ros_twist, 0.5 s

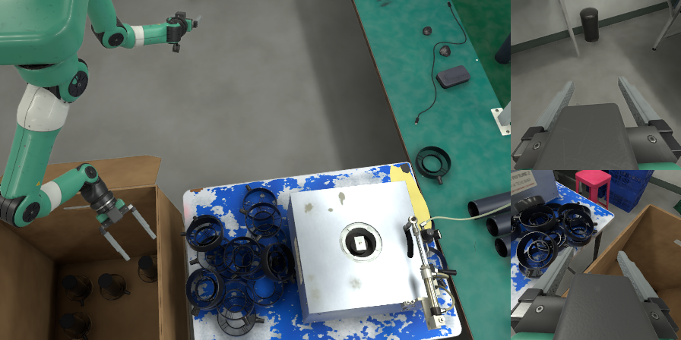R 83 -431 930, 53 -62 -58, -76 -65 0, 80. L 195 497 831, 15 81 -57, 98 -18 0, 80. Base. Camera 387 -856 2257, 2 44 -90, 100 -5 0

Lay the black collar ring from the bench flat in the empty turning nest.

right_twist: {linear: {x: 0.000, y: 0.000, z: 0.000}, angular: {x: 0.00, y: 0.00, z: 0.00}}
right_gripper: {position: 0.080}
left_twist: {linear: {x: 0.000, y: 0.000, z: 0.000}, angular: {x: 0.00, y: 0.00, z: 0.00}}
left_gripper: {position: 0.080}
cmd_vel: {linear: {x: 0.104, y: 0.042}, angular: {z: -0.320}}
